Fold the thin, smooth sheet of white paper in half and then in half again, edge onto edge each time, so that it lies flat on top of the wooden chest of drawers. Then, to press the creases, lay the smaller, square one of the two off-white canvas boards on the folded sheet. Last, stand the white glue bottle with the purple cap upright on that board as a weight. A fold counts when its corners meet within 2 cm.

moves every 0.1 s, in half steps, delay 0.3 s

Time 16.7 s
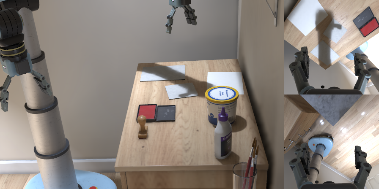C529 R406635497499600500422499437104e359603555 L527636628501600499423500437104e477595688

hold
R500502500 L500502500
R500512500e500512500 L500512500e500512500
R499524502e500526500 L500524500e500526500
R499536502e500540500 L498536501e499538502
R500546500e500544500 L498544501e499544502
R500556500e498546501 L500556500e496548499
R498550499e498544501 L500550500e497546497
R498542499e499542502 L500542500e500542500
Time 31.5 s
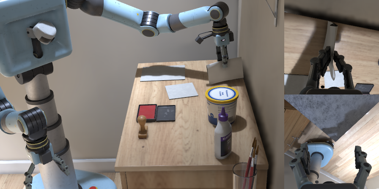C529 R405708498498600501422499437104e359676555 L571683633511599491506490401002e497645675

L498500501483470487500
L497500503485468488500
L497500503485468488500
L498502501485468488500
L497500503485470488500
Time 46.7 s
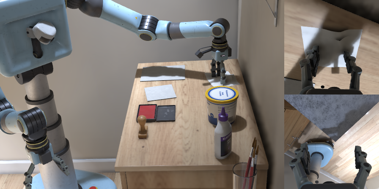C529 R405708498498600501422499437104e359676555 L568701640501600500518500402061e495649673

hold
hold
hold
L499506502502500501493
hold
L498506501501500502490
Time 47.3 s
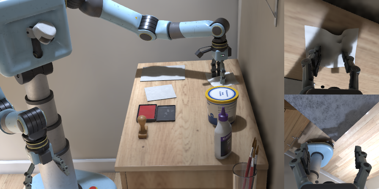C529 R405708498498600501422499437104e359676555 L567701640500600500518500402055e495649674

hold
L499506502500500500505
hold
hold
L498506501501500502497
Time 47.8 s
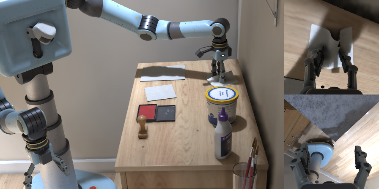C529 R405708498498600501422499437104e359676555 L568701640500600500518500402041e495649673

hold
hold
hold
hold
hold
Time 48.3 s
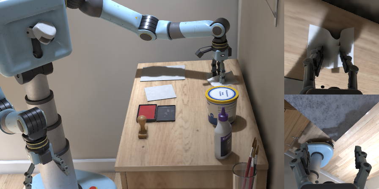C529 R405708498498600501422499437104e359676555 L568701640500600500518500402045e495649673

L499506502500500500511
hold
hold
L498506501
L498506501501500502512
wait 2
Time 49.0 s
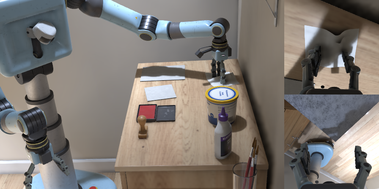C529 R405708498498600501422499437104e359676555 L568701640501600500518500402056e495649674

hold
L498496501
L494482500
L486470498
L470472496
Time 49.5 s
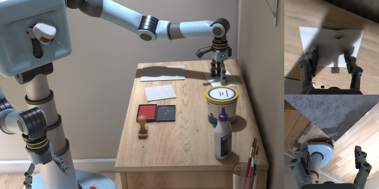C529 R405708498498600501422499437104e359676555 L568701640500600500518500402067e495649673

L466484495
L480494497
hold
L498498499
hold
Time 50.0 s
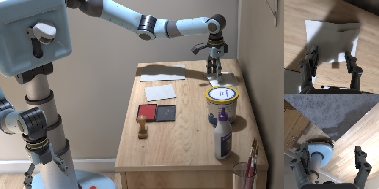C529 R405708498498600501422499437104e359676555 L562696639500600500518500402068e494650678

hold
hold
L500514500500502500500
L498526499500504500500
L498530499500504500500
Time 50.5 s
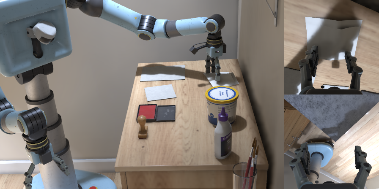C529 R405708498498600501422499437104e359676555 L562696639500600500518500402068e494651679

L500524500
L500514500
hold
hold
L498506501500500500492
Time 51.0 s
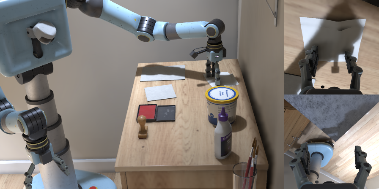C529 R405708498498600501422499437104e359676555 L562701639500600500516500401068e493652678

hold
hold
L499506502
L499506502502500501494
hold
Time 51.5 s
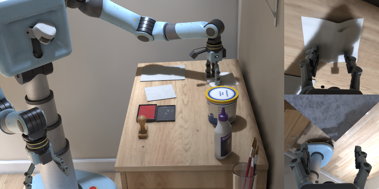C529 R405708498498600501422499437104e359676555 L562701639500600500516500401062e492652678

hold
hold
L498506501499500502493
hold
hold
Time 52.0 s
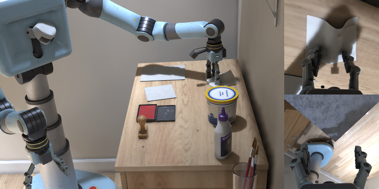C529 R405708498498600501422499437104e359676555 L562701639501600500516500401055e493652678

hold
L498506501
L498506501502500501495
hold
hold
hold
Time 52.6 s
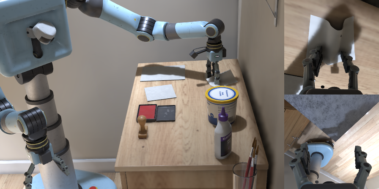C529 R405708498498600501422499437104e359676555 L562701639500600500516500401049e493652678

hold
hold
L498506501499500502493
hold
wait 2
L500506500502500501494
